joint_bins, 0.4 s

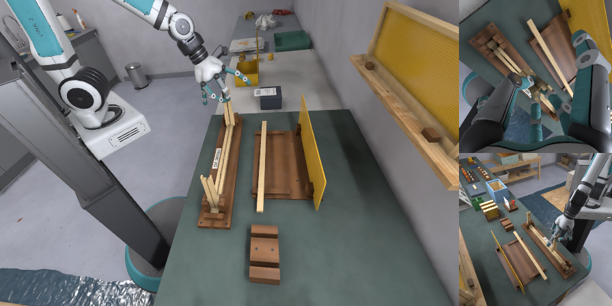R joints 31 -4 136 -18 27 124, 418 -252 1078, 26 -32 -91, -76 -64 1, 5, tips 0 -11 146, 89 -29 145, 6 9 147, -6 9 146, -100 -33 140. Torso joints 728. Base. Camera 4 -782 1445, 42 58 -69, 72 -68 -13

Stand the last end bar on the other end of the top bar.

83 143 115 99 138 196 29 128 128 128 128 128 128 129 128 128 127 127 129 128 128 128 128 128 128 128
